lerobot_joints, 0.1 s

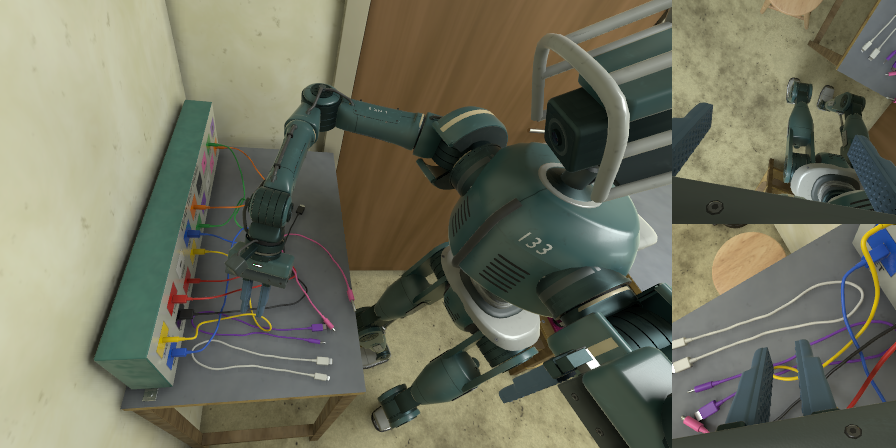R joints 89 38 -94 98 88 -56 2, 529 -70 130, 26 41 -87, 85 -53 1, 20. L joints 159 51 -119 98 -46 112 -135, 340 279 445, 0 0 -100, 0 -100 0, 110. Torso joints 414. Base. Camera 560 215 740, -33 -56 -76, -93 34 15
{"right_j1.pos": 89.5, "right_j2.pos": 38.1, "right_j3.pos": -94.2, "right_j4.pos": 97.9, "right_j5.pos": 87.6, "right_j6.pos": -56.3, "right_j7.pos": 2.1, "right_grip.pos": 18, "left_j1.pos": 158.6, "left_j2.pos": 51.5, "left_j3.pos": -119.0, "left_j4.pos": 98.1, "left_j5.pos": -46.4, "left_j6.pos": 111.9, "left_j7.pos": -135.5, "left_grip.pos": 100, "t1.pos": 413.7, "forward.pos": 0.0, "left.pos": 0.0, "turn_left.pos": 0.0}

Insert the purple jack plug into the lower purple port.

{"right_j1.pos": 85.7, "right_j2.pos": 37.0, "right_j3.pos": -90.7, "right_j4.pos": 93.3, "right_j5.pos": 99.1, "right_j6.pos": -60.2, "right_j7.pos": -27.5, "right_grip.pos": 18, "left_j1.pos": 158.6, "left_j2.pos": 51.5, "left_j3.pos": -119.0, "left_j4.pos": 98.1, "left_j5.pos": -46.4, "left_j6.pos": 111.9, "left_j7.pos": -135.5, "left_grip.pos": 100, "t1.pos": 413.7, "forward.pos": 0.1, "left.pos": 0.0, "turn_left.pos": 0.0}
